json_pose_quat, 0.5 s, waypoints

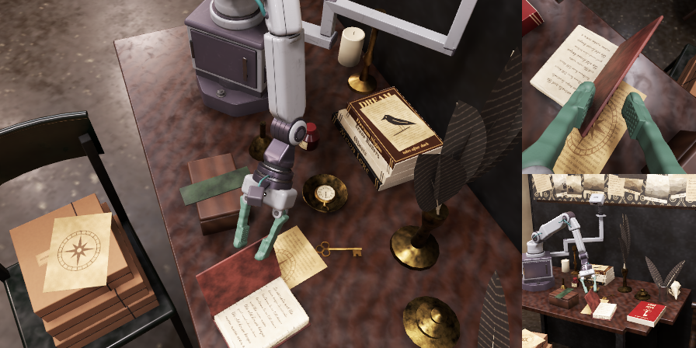R 456 279 114, 67 3 -74, -15 -98 -17, 32. Camera 776 460 836, -52 -27 -81, -46 89 0
{"arm": {"position": [0.456, 0.279, 0.114], "rotation": [0.052, -0.929, 0.098, -0.354], "gripper": 0.032}}

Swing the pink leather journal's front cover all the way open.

{"arm": {"position": [0.443, 0.275, 0.089], "rotation": [0.087, -0.926, 0.125, -0.346], "gripper": 0.055}}
